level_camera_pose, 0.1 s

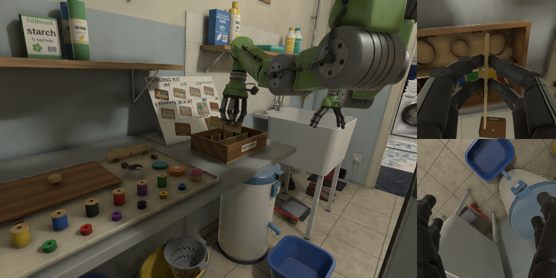R 616 269 1159, 0 100 0, -100 0 -8, 126, tips 18 -74 147, 18 74 147, -18 74 147, -18 -74 147. L 95 203 845, -8 99 -11, -74 -13 -66, 0, tips 18 7 146, 18 -8 146, -18 -7 146, -18 7 147. Base. Camera 331, 1 31 95, 100 -5 0
R654567540500600500400500492126t500500500i500500500m500500500r500500500 L524551461492599489426487434000t500500500i500500500m500500500r500500500 B500500500

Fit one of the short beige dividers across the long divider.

L525552462499600498431497427000t500487494i500518491m500519490r500480489
